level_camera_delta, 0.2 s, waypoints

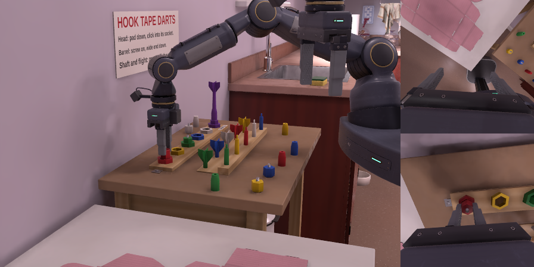R -100 378 1251, 0 100 0, 35 0 94, 25. L 207 127 814, 0 100 0, -18 0 98, 110. Camera 1266, 0 26 97, 100 0 0

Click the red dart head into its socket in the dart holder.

R500511499500500500475 L500500500
